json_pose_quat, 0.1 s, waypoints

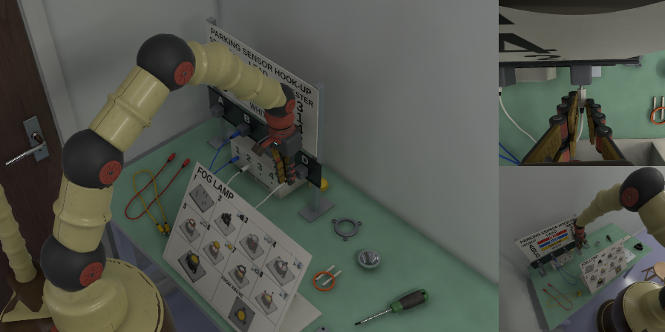R 666 66 170, 10 0 -100, 3 -100 1, 11. Camera -228 -933 1496, 44 57 -69, 77 -64 -4
{"arm": {"position": [0.666, 0.066, 0.170], "rotation": [0.002, 0.999, 0.017, 0.049], "gripper": 0.011}}

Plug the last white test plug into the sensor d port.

{"arm": {"position": [0.675, 0.066, 0.171], "rotation": [0.002, 0.999, 0.017, 0.051], "gripper": 0.000}}
